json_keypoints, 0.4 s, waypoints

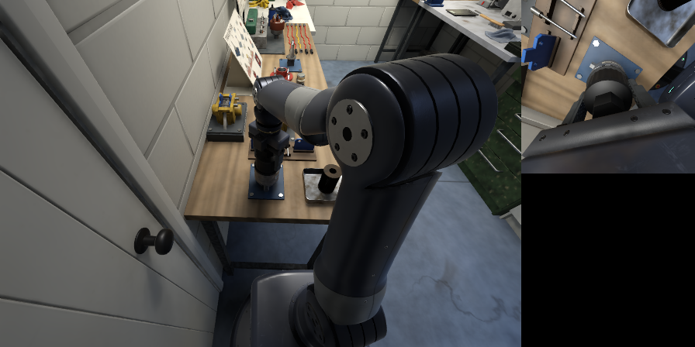R 455 131 114, 0 1 -100, -69 -73 0, 72. Base. Camera 16 154 597, 62 0 -78, 0 -100 0
{"arm": {"points": [455.4, 130.1, 233.8, 486.7, 164.6, 113.9, 423.3, 97.4, 113.7]}, "base": [0.0, 0.0, 0.000]}

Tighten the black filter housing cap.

{"arm": {"points": [455.0, 129.0, 233.3, 495.2, 123.5, 113.0, 413.7, 136.3, 113.5]}, "base": [0.0, -0.2, 0.000]}
